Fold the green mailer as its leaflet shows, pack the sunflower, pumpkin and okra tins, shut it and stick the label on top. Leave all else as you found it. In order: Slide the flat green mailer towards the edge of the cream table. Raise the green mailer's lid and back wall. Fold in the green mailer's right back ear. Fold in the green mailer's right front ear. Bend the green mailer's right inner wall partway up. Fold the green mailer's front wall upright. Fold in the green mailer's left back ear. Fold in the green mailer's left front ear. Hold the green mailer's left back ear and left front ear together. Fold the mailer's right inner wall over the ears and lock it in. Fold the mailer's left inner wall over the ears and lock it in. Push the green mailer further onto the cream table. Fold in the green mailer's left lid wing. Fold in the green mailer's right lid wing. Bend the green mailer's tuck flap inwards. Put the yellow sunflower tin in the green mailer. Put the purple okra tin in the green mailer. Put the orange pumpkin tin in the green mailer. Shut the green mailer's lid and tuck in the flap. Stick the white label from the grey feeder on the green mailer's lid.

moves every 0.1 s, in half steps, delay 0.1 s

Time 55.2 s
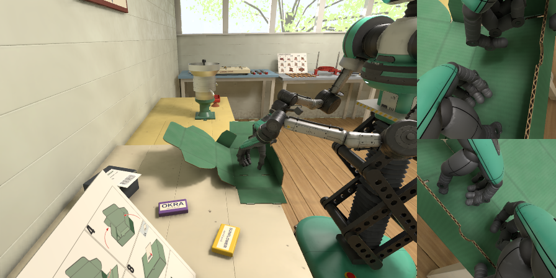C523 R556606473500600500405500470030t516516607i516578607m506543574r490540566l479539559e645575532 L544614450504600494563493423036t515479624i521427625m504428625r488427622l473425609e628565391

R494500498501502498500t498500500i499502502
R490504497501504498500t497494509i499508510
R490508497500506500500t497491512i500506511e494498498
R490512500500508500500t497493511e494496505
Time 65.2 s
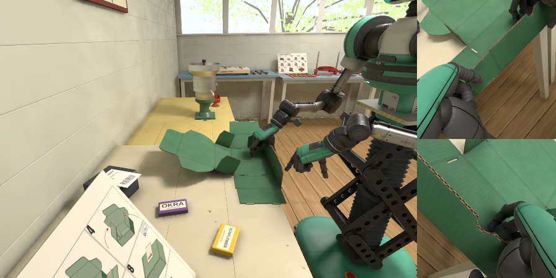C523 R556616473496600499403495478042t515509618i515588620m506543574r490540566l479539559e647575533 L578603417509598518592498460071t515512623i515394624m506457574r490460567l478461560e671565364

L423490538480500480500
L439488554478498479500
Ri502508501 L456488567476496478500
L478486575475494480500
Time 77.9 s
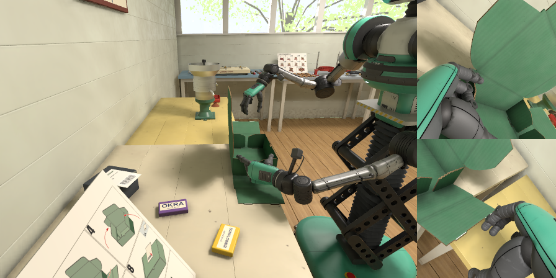C523 R555586535500600500408500460059t515510625i524584625m506584625r490540566l479539559e653563564 L541599438503507600600501497072t518514623i515395624m506457574r490460567l478461560e643574395

R496556499501496498500 Lt490499499i494501499
R495556494500494500500 Li494501499
R494524478500482500500 Lt492499499i494502499
R492486460500472500500 Lt493499500i494502500
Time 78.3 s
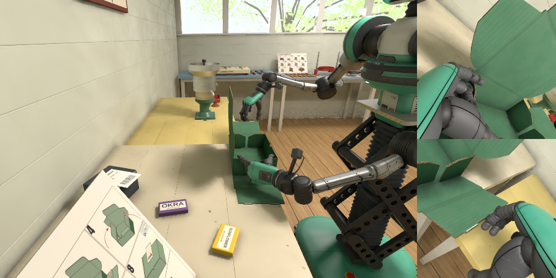C523 R555597534500600500410500456060t515510624i524584625m506584625r490540566l479539559e655565563 L541599438503507600600501497070t517513623i515399624m506457574r490460567l478461560e643574396

R490464449500464500500 Lt494499500i494502500
R492466443498460499500i502504500 Lt495499499i494503500
R491474441497460500500 Li495503500
R491482444496460502500i503505500 Li496502500
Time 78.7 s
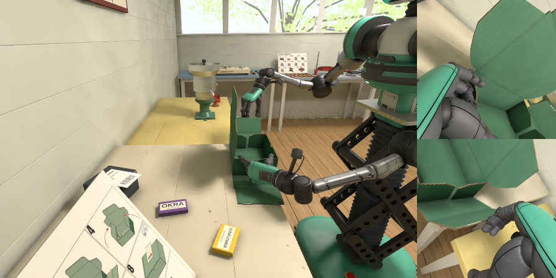C523 R553589525499600499424498435059t515510624i522582625m506584625r490540566l479539559e649563563 L542600438503507600600501497067t519512623i515402625m506457574r490460567l478461560e643574396

R490488449496458502500i504504500 Lt498501500
R488490452495460504500 Lt499501500
R487490456493460503500 Lt493499500
R486494458493462503500
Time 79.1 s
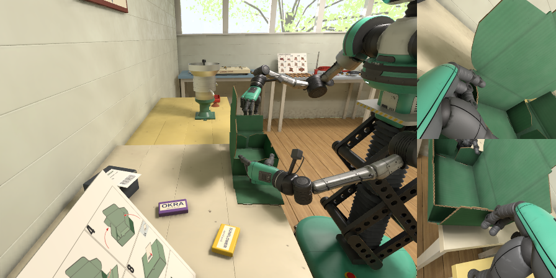C523 R551586514497600495445494416061t515510624i525586625m506584625r490540566l479539559e641562560 L541600438504507600600501496069t521514622i515403626m506457574r490460567l478461560e643574396

R484496457493462503500i500500501 Lt492498500
R486500455492462504500i499500500 Lt491498500
R486500451490462503500i499500500 Lt491497500i495500499
R484502447490464503500i499499499 Lt492496500
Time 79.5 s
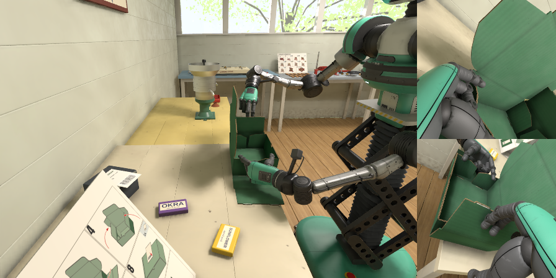C523 R548585505496599489471488405060t515509624i525586626m506583625r490540566l479539559e633560555 L541600438504507600600501496068t521513622i515403626m506457574r490460567l478461560e643574396

R485512442492470504500
R488524445496476505500m500502500 Lt493496500
R492536450502484511500 Lt494496501
R494548456507492517500i500503501 Lt493495501
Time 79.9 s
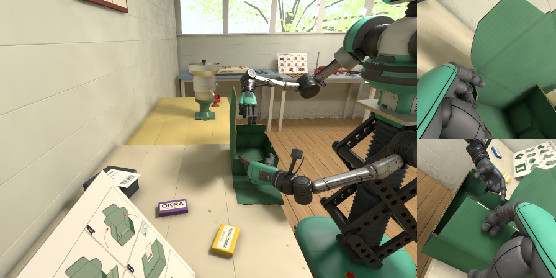C523 R546588494496599484492484402058t515509624i524581625m506584625r490540566l479539559e625559547 L541600438503507600600500496065t520510622i515402626m506457574r490460567l478461560e643574396

R497554470514498525500 Li496501500
R498552482519500528500i500504501
R500546490522502531500 Lt492499500i496502500
R499542494522502531500 Lt491500499
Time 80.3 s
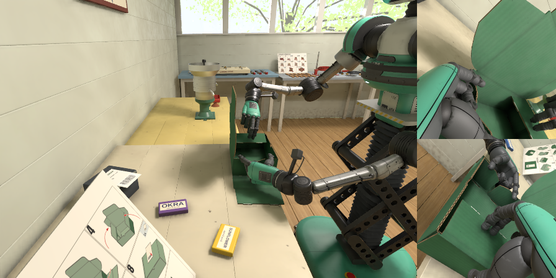C523 R545598488478597494496493400060t515509624i524585626m506584625r490540566l479539559e628562545 L541600438503507600600501497062t520507623i516401626m506457574r490460567l478461560e643574396

R500538497524500532500
R500536497523500529500e530518502
R498524499514500518500i500499499
R498510499505500506500 Lt491499500i495501499
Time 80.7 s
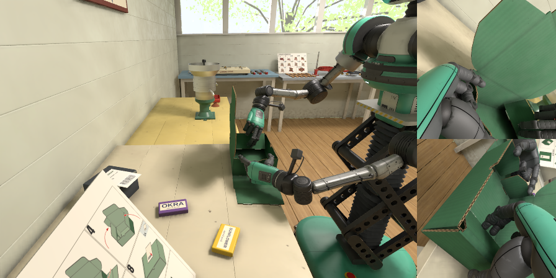C523 R545605488458590509496508400061t515509624i524586626m506584625r490540566l479539559e635566547 L541600438503507600600500497062t520507623i516402626m506457574r490460567l478461560e643574396

R497502500
Ri500498500
Li495501500
hold
Ri500497501 L502518501t491499500i496502500
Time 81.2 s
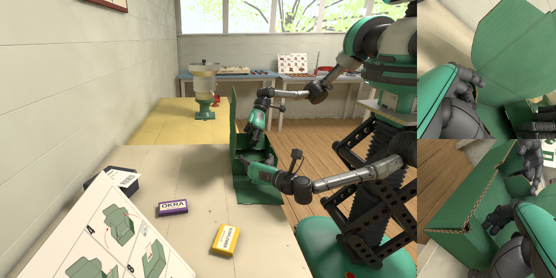C523 R545605488457590510496509400061t515509624i524586625m506584625r490540566l479539559e636567547 L541600438503507600600500496063t519507623i515402626m506457574r490460567l478461560e643574395

hold
Lt490499500
Lt490499499
Ri499497500 Li495502500
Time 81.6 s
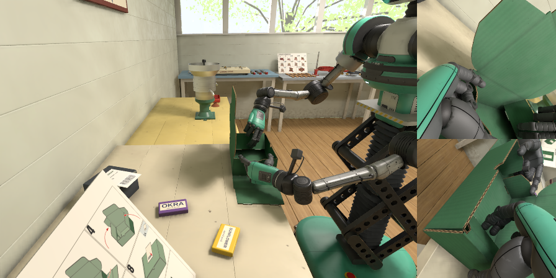C523 R545605488457590510496509400061t515509624i524585626m506584625r490540566l479539559e636567547 L541600438503507600600500497062t519508624i515403626m506457574r490460567l478461560e643574395

hold
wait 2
Li496502499
Ri500497499 Li496501499
hold
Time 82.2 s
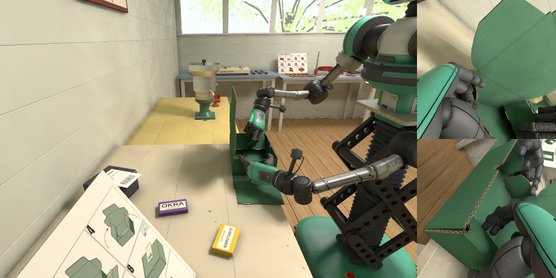C523 R545605488457590510496509400060t515509624i523585626m506584625r490540566l479539559e636567547 L541600438503507600600500497061t519507623i515403626m506457574r490460567l478461560e643574395

hold
Ri501498500
Li496501500
Rt500501500i501497500m500499500 Li496502500
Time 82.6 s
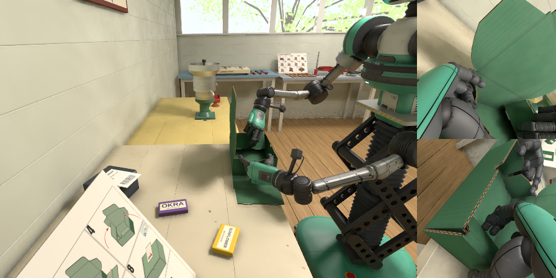C523 R545605488457590510496509400060t515509624i524584625m506584625r490540566l479539559e636567547 L541600438504507600600500496061t519507623i515403625m506457574r490460567l478461560e643574395

R497504500503500502500t500505500i500499500m500495500
R497508498506500505500 Lt490500499i496503500
R496510495508500506500t500505500m500495500
R496508495507500507500t500504500m500495500
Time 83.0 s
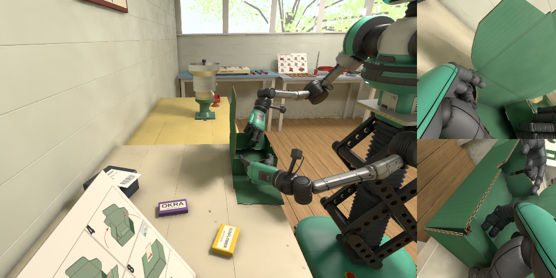C523 R544606488455588512495512401053t515513625i524583625m506580625r490540566l479539559e636567547 L541600438503507600600500497061t519507623i515404626m506457574r490460567l478461560e643574395

R497508498507500507500t500504500i500500501m500495500
R497508498506500505500t500499500m500495500
R497506498505500504500m500495500 Li496503500
R496506499505500504500t501509499i499494500m500497500r500500499
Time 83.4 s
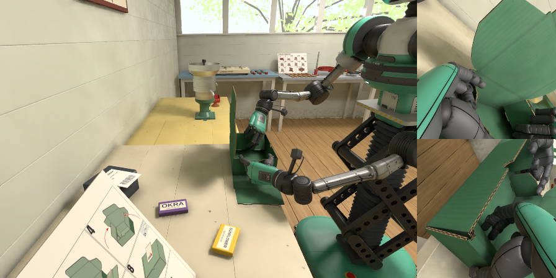C523 R544607487451586516495516401050t515514625i524583626m506575625r490540566l479539559e637567546 L541600438503507600600500497061t518507623i515404626m506457574r490460567l478461560e643574395

Rt501516497i499492499m500495498r500500497l500500498
R498504503502500501500t501514498
Rt500514498i500493499m500493498r500500497l500500497
R498502499t501514498i500494499m500494499r500500497
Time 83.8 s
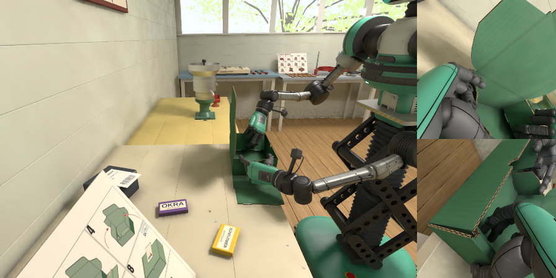C523 R544608488449584518494518402040t515520624i523578625m506571624r490540564l478539557e637567546 L541600438503507600600500496061t518507623i515405626m506457574r490460567l478461560e643574395

R498502499t501514498i500494500m500494500l501501498
R498502499t501516497i500494500m500494499r500501498
R498504499t501517497i500494500m500493499l500501499
R498504499t502519496i500494499m500493498r499501498l500500499 Li497503500
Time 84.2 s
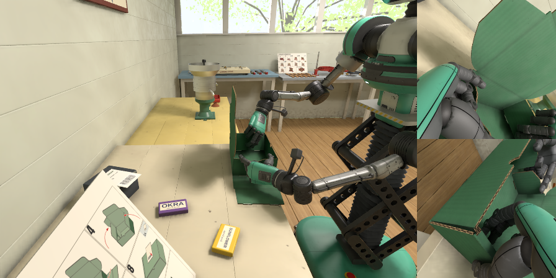C523 R544608489449584518494518402030t515524624i523571625m506566624r490541561l479540555e637567547 L541600438503507600600500497061t518507623i515405626m506457574r490460567l478461560e643574395

R498504499500498500500t502520495i500494499m500493498l500500499
R498504499t502521495i500494499m500492498
Rt502521494i499494499m500492498l500500499
R498504496t502522494i499495499m499492498r500501499
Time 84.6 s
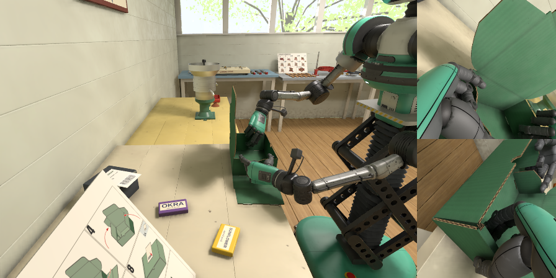C523 R544608490449584518495518402019t515529623i523565624m506561623r490541560l478541554e638567548 L541600438503507600600500497061t519507623i516405626m506457574r490460567l478461560e643574395

R498504496t503523492i499495499m499492497
R498504496499500502500t503524492i500495499m499492497r500501499 Li497503501
R499506494t504524491i500495499m500491497l501501499
R499506494t504524491i500495499m500491497r500500499
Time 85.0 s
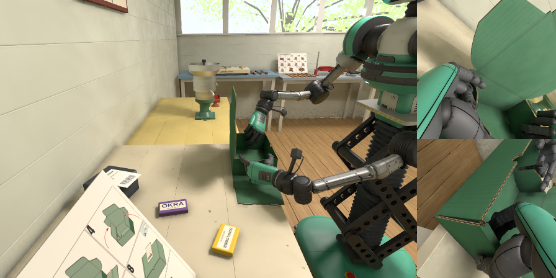C523 R544608491448583518494518402011t514533623i523560623m505557623r490542559l478540553e638567548 L541600438503507600600500497061t519507623i516404626m506457574r490460567l478461560e643574395

R500506497t504526490i500495499m500490496 Lt489500499i496504500
Rt504527489i499495498m500490495r500500499l500500499 Li496503500
Rt504527489i499494498m499489495 Li496502499
Rt505527488i499494498m499488494r500501499 Li496501499
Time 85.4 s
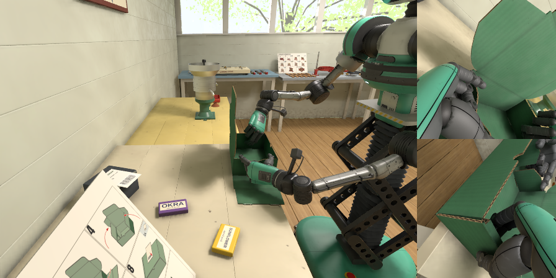C523 R544608492448583518494518402005t514536622i523557623m506555623r490542558l478541552e638567549 L541600438503507600600500497061t518507623i515405626m506457574r490460567l478461560e643574395

Rt505528487m499487494r500501499 Li496500499
Rt505529486i499494498
Rr500500499l500501499
Rm499487493
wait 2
R499506494491500499500 Li496501500
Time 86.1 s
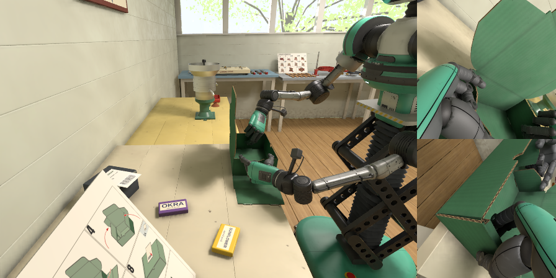C523 R544608492448583518494518402005t514536623i522557623m507555624r490543556l478542551e638567549 L541600438504507600600500496061t518507623i515404626m506457574r490460567l478461560e643574395

R501506496484500498500
R500506497481500499500
R500504497483500500500
R501504498483500500500
